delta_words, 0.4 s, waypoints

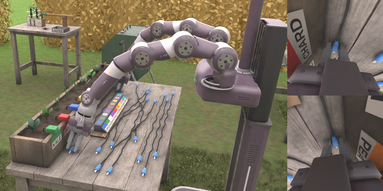R -125 695 1733, -23 92 31, -94 -30 19, 23. L -261 695 1048, -32 93 -20, 94 29 -19, 23. Base. Camera 716, 2 39 92, 100 -5 0

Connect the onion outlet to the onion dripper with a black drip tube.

R left 1 down 2 tipaway 0 L down 2 tipright 1 open 1 B500500500
